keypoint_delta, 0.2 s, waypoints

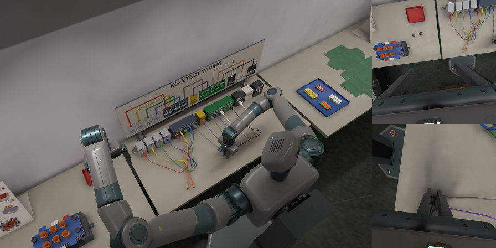R 202 1497 793, 0 100 0, -63 0 78, 20. L -333 971 454, 0 100 0, 85 0 53, 128. Base. Camera 1513, -3 82 57, 100 4 0

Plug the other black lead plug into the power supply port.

R515502512 L500500500 B500500500
